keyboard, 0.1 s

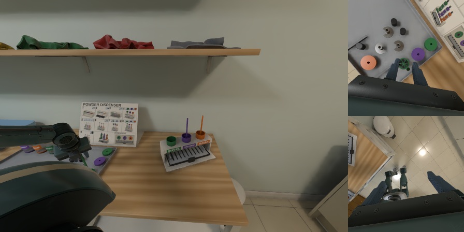R 422 55 75, 0 100 0, 83 0 -56, 110. L -446 428 410, -24 91 35, 81 -1 59, 34. Base. Head 34 27. Camera 552, 0 45 89, 100 0 0

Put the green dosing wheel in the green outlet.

L> x28
